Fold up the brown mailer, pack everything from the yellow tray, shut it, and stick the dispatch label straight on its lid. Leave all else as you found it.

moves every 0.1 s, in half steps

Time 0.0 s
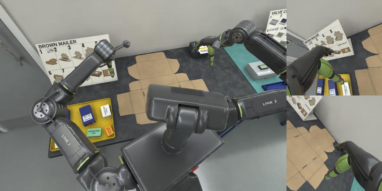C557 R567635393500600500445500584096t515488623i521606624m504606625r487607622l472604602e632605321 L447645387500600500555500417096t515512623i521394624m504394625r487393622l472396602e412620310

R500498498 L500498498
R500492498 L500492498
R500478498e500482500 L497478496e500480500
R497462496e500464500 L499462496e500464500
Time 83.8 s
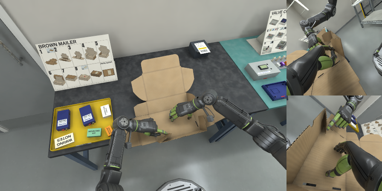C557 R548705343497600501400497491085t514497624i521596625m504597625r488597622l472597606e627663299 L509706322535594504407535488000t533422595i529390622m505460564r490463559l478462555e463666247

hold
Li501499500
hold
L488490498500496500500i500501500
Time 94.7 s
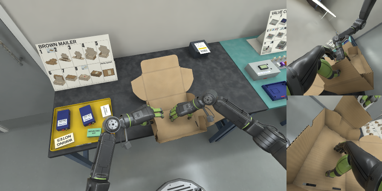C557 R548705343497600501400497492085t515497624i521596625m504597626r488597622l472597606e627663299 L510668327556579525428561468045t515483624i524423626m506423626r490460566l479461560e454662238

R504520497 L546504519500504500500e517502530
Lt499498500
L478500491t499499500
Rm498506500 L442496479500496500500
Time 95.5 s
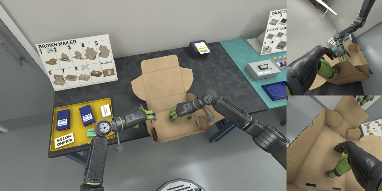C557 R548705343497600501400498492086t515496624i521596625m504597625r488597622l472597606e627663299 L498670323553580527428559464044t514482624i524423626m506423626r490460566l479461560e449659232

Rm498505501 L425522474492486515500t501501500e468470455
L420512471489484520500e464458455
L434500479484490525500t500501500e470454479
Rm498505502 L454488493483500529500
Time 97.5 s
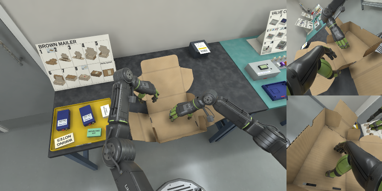C557 R548705343497600501400497492086t515497624i521596625m504598625r488597622l472597606e627663299 L499670353500600499402500478043t515482624i524424626m506424626r490460566l479461560e474633278

Rt500500501 L493560495496500499500t500495500i500505500m500505500
L493560495m500502499
L497542496t501487498i499507499m500507498r500500498l500500498
Rm498504502 L502530498t500496499i500503499m500503499r500500499l501500500
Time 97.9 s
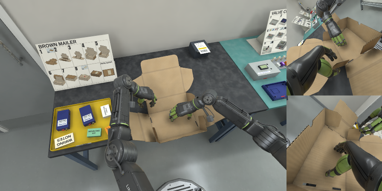C557 R548705343497600501400498492085t515496625i521596625m504597625r488597622l472597606e627663299 L498681352501600497402500478030t515475624i524431625m506430625r490460566l478461559e475637278

Rt501501500 L502530498t500502500i500499500m500499501r500500501
L500532498r500500501l500500501
L500530498
Rm499504501 L500518498
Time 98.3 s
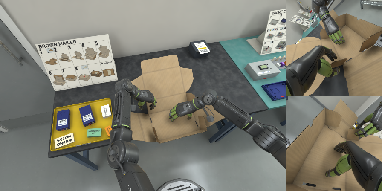C557 R548705343497600501400497491085t515497625i521596625m504597626r488597622l472597606e627663299 L498688352501600497402500478032t515476624i524430625m506430625r490460566l479461560e477640278

hold
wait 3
Rm498504501
L498496498
hold
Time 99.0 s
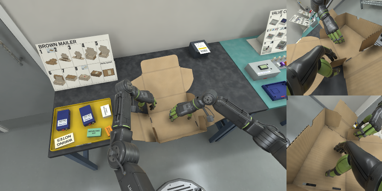C557 R548705343497600501400497492085t515497625i521596625m504597625r488597622l472597606e627663299 L498688352501600497402500478032t515477624i524430625m506430625r490460566l478461560e476640278

hold
hold
Rm498503501 Lt500496500i500505500m500505500
hold
Lt500496500i500505500m500506500
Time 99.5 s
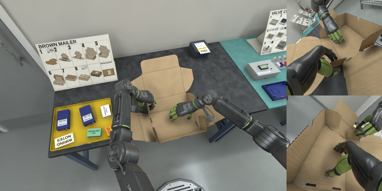C557 R548705343497600501400498492085t515497624i521596625m504597625r488597622l472597606e627663299 L498688352501600497402500478026t515474624i524434625m506433626r490460566l478461560e476640278

Lt500497500i500505500m500506500
Lt500497500i500505500m500505500
Rt500500499 Lt500497501i500505500m500506500
Lt500497500i500505500m500506500
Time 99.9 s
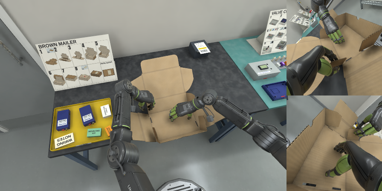C557 R548705343498600501400498491085t515497624i521596625m504597625r488597622l472597606e627663299 L498688352501600497402500478016t515470624i524439625m506440626r490460566l478461560e476640278

Rm498503502 Lt500496500i500505500m500506500
Lt500495500i500505500m500506500
Rt500500501 Lt499495500i500506500m500506500
Lt499495500i500506500
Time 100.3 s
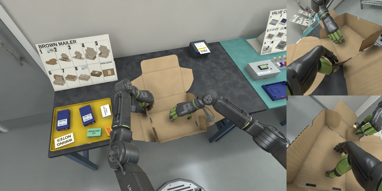C557 R548705343497600501400497491085t515497624i521596625m504597625r488597622l472597606e627663299 L498688352501600497402500478006t515466625i524445626m506447626r490460566l478461560e476640278

Lt500498500i500501500m500502499
L500500498t501492497i499502498m500504497r500500499l501500499
Lt502486495i498504497m500507495r500500497l501500497
Lt502483494i498506497m499509495
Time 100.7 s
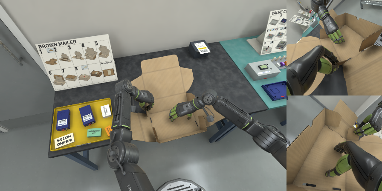C557 R548705343497600501400497492085t515497625i521596625m504597625r488597622l472597606e627663299 L498688352501600497402500478000t515463624i523449624m507447626r490460565l479461558e476640278

Lt502485495m499510495r500500497l501500497
Li499506498r500500497
Lr500500497l500500498
Lr500500497l500500498
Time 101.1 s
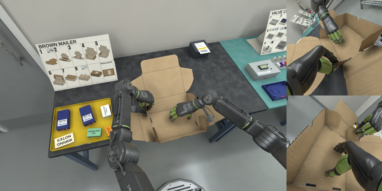C557 R548705343497600501400497492085t515497625i521596625m504597625r488597622l472597606e627663299 L498688352501600497402500478000t515463624i523450625m507448625r490460561l479461555e476640278

hold
Lt502485494r500499497l500499498
L503498491t503475489i497511495m498515492
Rm499504501 L509498478t505462479i496517491m497521487
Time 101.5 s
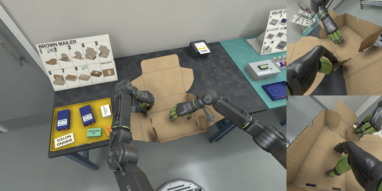C557 R548705343497600501400497491085t515497625i521596625m504597625r488597622l472597606e627663299 L499688351501600497402500478000t515462624i522450624m506448625r491459557l479460553e476641277

L513502467504500501500t506461477i496518490m497522486r499499499l500499499e458524464
L512504464511500502500t506461477i496519490
L512508462515500504500r500499499l500499499
Rt499500499 L514512463519500503500r500499499l500499499
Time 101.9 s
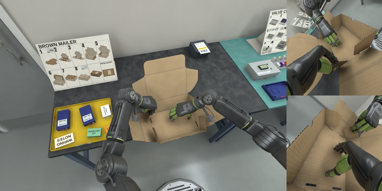C557 R548705343497600501400497492085t515497625i521596625m504598625r488597622l472597606e627663299 L502689344498600507402500478000t515462624i523450624m506450624r490458557l478459551e466647268

Rm498503501 L514516463519498503500
L515520465515496504500
Rm498502501 L515524467509494503500
L515526469502490500500i495518490m498519489r500499500
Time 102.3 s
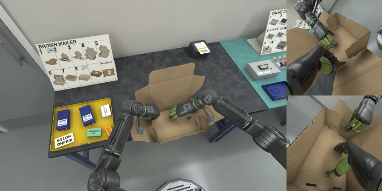C557 R548705343497600501400497492086t514497624i521596625m504598625r488597622l472597606e627663299 L504693339495598518403500475000t515462624i523451624m506450624r490458556l478458551e460653258

L513522478500490498500
Rt500500501 L506514487t507460476
Rm498501502
L501504496496500501500
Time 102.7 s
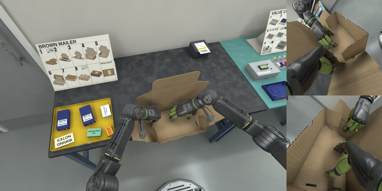C557 R547705343498600501400498492085t514497624i521596625m504597625r488597622l472597606e627663299 L505695337495598518404501472000t514462624i523451624m506450624r490457556l478458551e458655254

Rt501500500 L501504496
hold
hold
R502520510 L498504502
R500520522 L496504511
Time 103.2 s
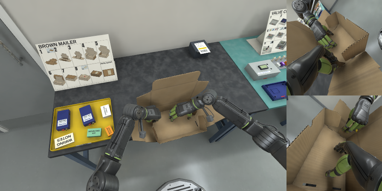C557 R547705344497600500400497491085t515496624i521596625m505597625r488597622l472597606e626663299 L505695337495598518404500472000t514462624i523450625m506450624r490457556l478458551e459654255

R497520533 L495504519
R497520533 L493506521
R500520522m496501501 L496508515t508460476i495519489m498518490
R504520510m496500501
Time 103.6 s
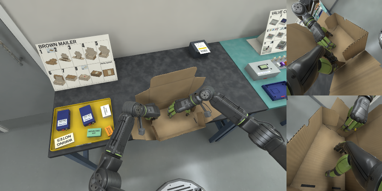C557 R546705349497600500400497491086t516496624i521596625m505598625r488597622l472597606e621661301 L505695340495598518404500472000t515462624i523450625m506451624r490457556l478458551e461654258

Rt499501500
Rt499501501m497498502
R506512501t499495500i500506500m496504502r500506500l500505498
R508476499t499491498i500509499m496509501r500508500l499507496
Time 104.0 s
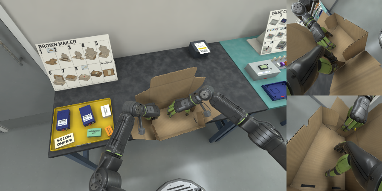C557 R546705349498600500400498491089t515495625i521599625m504599625r488599622l472599605e621660301 L505695340495598518404500472000t515462624i523450624m507451624r490457556l478458551e461654258

R509432494499500492500t499491497i500507499m496511501r500508500
R508398489499500494500t500496498m501505499l500503498 L498506500
R513390480499500494500t500499500m502499499
R527400479499502496500m503498499l501499501
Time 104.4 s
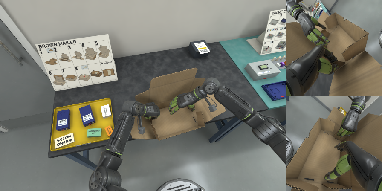C557 R548688347502600500400502491096t515487622i521606624m502608626r487607622l472604602e625655305 L504695341495598517404500472000t516462624i523450625m507451624r490457556l478458551e460654258

R542414487496506501500m502499500
R571440500493512507500l499500500
R595462511492516511500l500501500e579494485 Li495520489m498517491
R607476513490518512500
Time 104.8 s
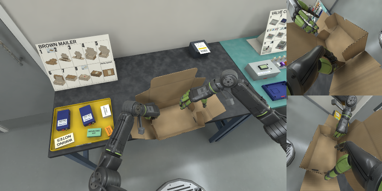C557 R562674347498600496400498499096t515488623i521606624m504607626r487607622l472603603e637652304 L504695341495598518404500472000t516462624i523450625m506451624r490457556l478458551e460654258

R610476514490520514500
R607482511490520516500
R609488508491520518500
R610498504493520521500
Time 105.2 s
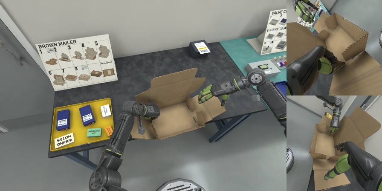C557 R585670349485598491402486514096t515488623i521606624m504607626r487607622l472604602e655652296 L505695341495598518404500472000t515462624i523450625m506451624r490457556l478458551e460654257

R612506502494520523500
R611508500496520525500
R612510502496520525500
R606516501495518521500
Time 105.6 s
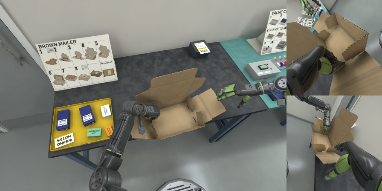C557 R608671350466594492409470529096t515488623i521606624m504607626r487607622l472604602e670654282 L505695341495598518404500472000t515462624i523450625m506451624r490457556l478458551e460654257

R598526502495514519500
R580550505498508511500
R556574509
R521590503500500500500 Lt507460476m499516491
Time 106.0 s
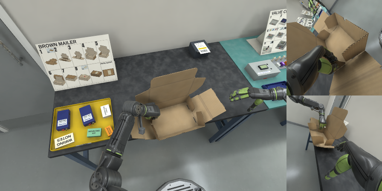C557 R626681352457590493415462535096t515488623i521606624m504607626r487607622l472604602e673657277 L505695341495598518404500472000t515462624i523450625m506451624r490457556l478458551e461654258

R493592493
R487558492
R491518495500500498500
hold
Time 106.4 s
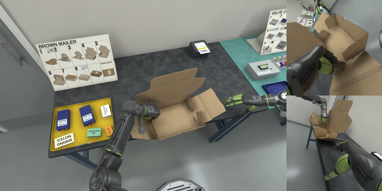C557 R625694351457590493415462536096t515488623i521606624m504607626r487607622l472604602e670661276 L505695341495598518404500472000t515462624i523450625m506451624r490457556l478458551e461654258

hold
hold
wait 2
R496496499 Li494521488m499515492
hold
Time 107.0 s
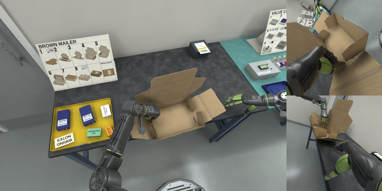C557 R625694352457590493414462536096t515488623i521606624m504607626r487607622l472604602e670661276 L505695341495598518404500472000t515462624i523450625m506451624r490457556l478458551e461654258

hold
hold
R476502490501500504500e501504494
R456502481501500506500
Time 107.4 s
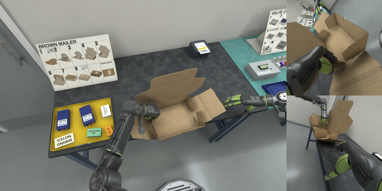C557 R622695350456589493415461535096t515488623i521606624m504607626r487607622l472604602e670661275 L505695341495598517404500472000t516462624i524450625m506451624r490457556l478458551e461654258

R454490479503500506500
R459472482503502508500
R463462486505502507500
R465458485505502507500
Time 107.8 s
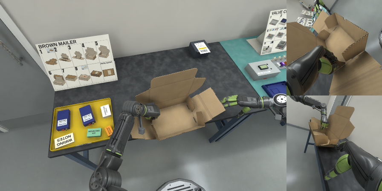C557 R613689347451587496417456535096t515488623i521606624m504607626r487607622l472604602e671663272 L504695341495598517404500472000t516462624i524450625m506451624r490457556l478458551e461654258

R463462484508504509500
R456468481510506511500
R454472479510506513500
R452474478510508513500
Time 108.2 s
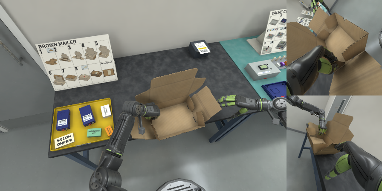C557 R604682344445583503423447535096t515488623i521605624m504607626r487607622l472604602e672666267 L505695341495598517404500472000t516462624i524450625m506451624r490457556l478458551e461654258

R451482476510512513500
R449488474512514512500
R449492472512516512500
R449494472512518510500i501501500e495522458
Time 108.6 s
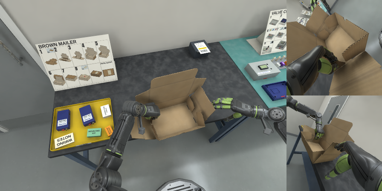C557 R593680339439577517432438538096t515488623i521605624m504607626r487607622l472604602e671671259 L504695341495598517404500472000t516462624i524450625m506451624r490457556l478458551e461654258

R448498470511524508500
R448502470509528505500
R450504468509530503500
R450504468509530503500e470534450
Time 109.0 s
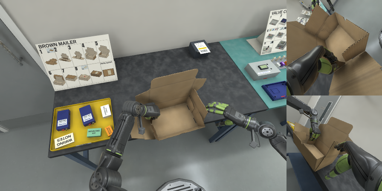C557 R582681333441573534443432547096t515488623i521605624m504607626r487607622l472604602e670674250 L504695341495598517404500472000t516462624i524450625m506451625r490457556l478458551e461654258

R466500477507520503500e461536460 Lt506460476m499514493
R487498492502508502500i500502499e479518483
R498498500500502500500e496504499
hold
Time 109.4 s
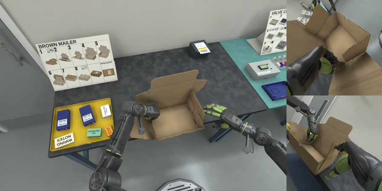C557 R579680332442571539448431549096t515488623i521604625m504607626r487607622l472604602e665679244 L504695341495598517404500472000t515462624i524450625m505450625r490457556l478458551e461654258

Ri501504499
hold
hold
Ri501502499
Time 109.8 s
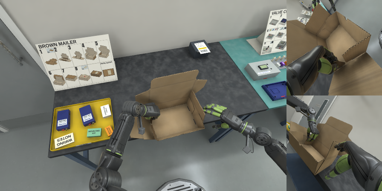C557 R579681332442572539447431549096t515488623i521607624m504607626r487607622l472604602e665679244 L504695341495598517404500472000t515462624i524450625m505450625r490457556l478458551e461654258

R500500498
Ri500501500
hold
hold
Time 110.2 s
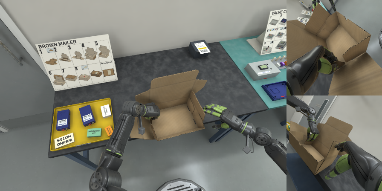C557 R579681332442572539447431549096t515488623i521608623m504607626r487607622l472604602e665679244 L504695341495598517404500472000t515462624i524450625m505450625r490457556l478458551e461654258

R483502481502516500500i500499500e437544452
R466506467502532500500e373576403
R459508460502540500500i500499501e343568386 Li494522487m500513493
R457508462504542497500e351538393
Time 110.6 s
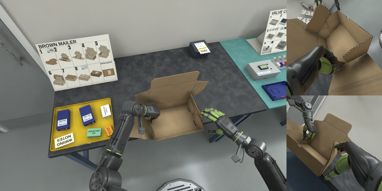C557 R574682326452570552460429558096t515488623i520608623m504607626r487607622l472604602e645690229 L504695341495598517404500471000t515462624i523450625m506450625r490457556l478458551e461654258

R456510469504542497500i501498501e356514400
R460510478504538497500e367496417
R474506488504524497500i502497501
R489502496
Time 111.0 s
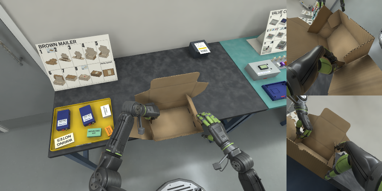C557 R568684323466569564473428564096t515488623i520606624m504607626r487607622l472604602e619690211 L504695341495598517404500472000t515462624i523450625m506450625r490457556l478458551e461654258

hold
R500502500i502498500
Ri502497501
Ri502496501
